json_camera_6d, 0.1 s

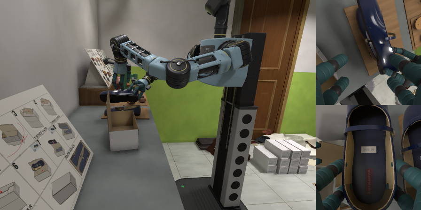R -150 -58 1104, -52 62 -59, -7 66 75, 59, tips 19 -36 131, 19 39 131, -19 34 131, -19 -32 131. L -186 -112 988, -9 73 68, 26 -64 72, 56, tips 19 36 131, 19 -36 131, -19 -36 131, -19 36 131. Base. Camera 381, 4 -96 -26
{"right": {"position": [-0.150, -0.058, 1.104], "rotation": [-0.851, -0.430, 0.301, -0.066, 0.657, 0.751], "gripper": 0.059, "thumb": [0.019, -0.036, 0.131], "index": [0.019, 0.039, 0.131], "middle": [-0.019, 0.034, 0.131], "ring": [-0.019, -0.032, 0.131]}, "left": {"position": [-0.186, -0.112, 0.988], "rotation": [-0.962, -0.241, 0.131, 0.260, -0.644, 0.720], "gripper": 0.056, "thumb": [0.019, 0.036, 0.131], "index": [0.019, -0.036, 0.131], "middle": [-0.019, -0.036, 0.131], "ring": [-0.019, 0.036, 0.131]}, "base": [0.000, 0.000, 0.000]}

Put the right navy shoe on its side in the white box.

{"right": {"position": [-0.155, -0.057, 1.079], "rotation": [-0.850, -0.357, 0.388, -0.051, 0.787, 0.614], "gripper": 0.044, "thumb": [0.019, -0.019, 0.128], "index": [0.019, 0.012, 0.126], "middle": [-0.019, 0.008, 0.124], "ring": [-0.019, -0.008, 0.124]}, "left": {"position": [-0.206, -0.113, 1.001], "rotation": [-0.997, -0.075, -0.021, 0.040, -0.717, 0.696], "gripper": 0.056, "thumb": [0.019, 0.036, 0.130], "index": [0.019, -0.035, 0.131], "middle": [-0.019, -0.037, 0.131], "ring": [-0.019, 0.036, 0.131]}, "base": [0.000, 0.000, 0.000]}
